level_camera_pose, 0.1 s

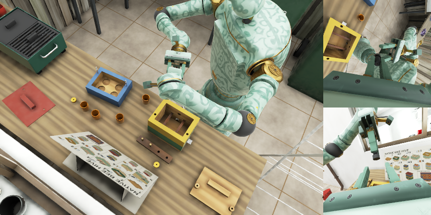R 111 833 590, -16 -3 -99, -99 5 15, 46. L 99 792 535, 14 77 62, 16 -63 76, 14. Base. Camera 1175, 6 88 47, 100 -7 0
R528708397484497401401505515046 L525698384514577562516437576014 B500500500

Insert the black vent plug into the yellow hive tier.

L525698384514577562516436575000
